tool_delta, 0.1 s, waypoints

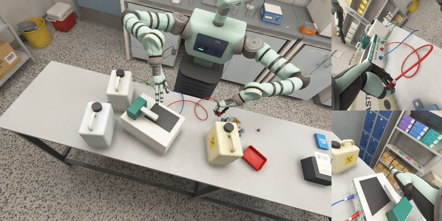R 46 592 480, 24 97 -1, -7 1 -100, 25, tips 47 87 62, 22 121 81, 4 129 86. L 374 745 466, 0 99 -17, 100 1 3, 10, tips 12 -28 104, 20 -49 106, 5 -50 105. Base. Camera 853, 9 85 52, 99 -11 0

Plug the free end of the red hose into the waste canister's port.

R500500499500500500499t500500500i500501499m500499500 L512457499501500509490t502486495i499510496m500504498 B507509539
